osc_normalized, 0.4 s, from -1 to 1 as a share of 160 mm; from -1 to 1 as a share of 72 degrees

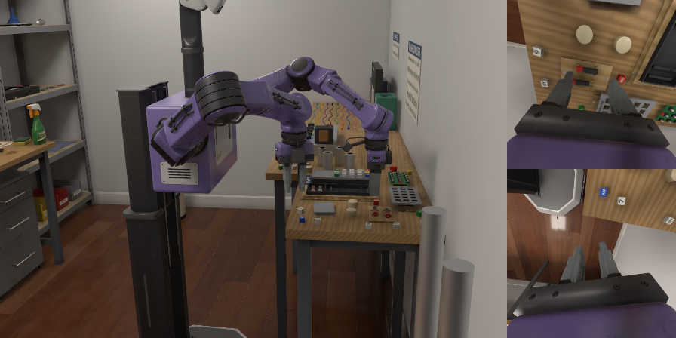R 356 -126 141, 0 0 -100, 93 38 0, 28. L 572 59 82, 0 0 -100, -2 100 0, 62. Base. Camera 524 -1441 589, -20 94 -29, 98 20 -3

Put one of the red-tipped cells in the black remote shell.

[0.000, 0.000, 0.000, 0.000, 0.000, 0.000, 0.41, 0.007, -0.022, -0.100, 0.000, 0.000, 0.000, -0.32, 0.000, 0.000, 0.000]
